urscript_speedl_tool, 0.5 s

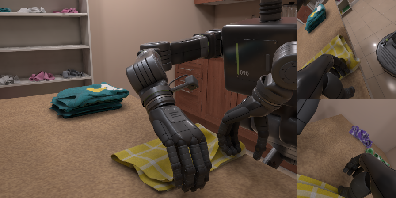R 73 273 444, 8 99 -15, 47 -17 -87, 35, tips 15 22 124, 21 72 125, 4 72 125, -13 72 122, -28 75 109. L 218 273 553, 6 99 -8, 61 -10 -79, 35, tips 15 -22 124, 21 -72 125, 4 -72 125, -13 -73 122, -27 -74 109. Base. Camera 1122, 0 26 97, 100 1 0

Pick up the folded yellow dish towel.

speedl(in_tool([0.000, 0.019, -0.120, 0.02, -0.05, 0.34]), a=5) # right
rq_move(144) # right
set_thumb([0.000, -0.008, 0.000]) # right
set_index([0.000, 0.006, 0.000]) # right
set_middle([0.000, 0.006, 0.000]) # right
set_ring([0.000, 0.006, 0.000]) # right
set_little([0.000, 0.007, 0.000]) # right
speedl(in_tool([-0.009, 0.044, -0.114, 0.11, 0.03, -0.34]), a=5) # left
rq_move(144) # left
set_thumb([0.000, 0.009, 0.000]) # left
set_index([0.000, -0.007, 0.000]) # left
set_middle([0.000, -0.007, 0.000]) # left
set_ring([0.000, -0.004, 0.000]) # left
set_little([0.000, -0.005, 0.000]) # left
set_base([0.000, 0.000, 0.000])
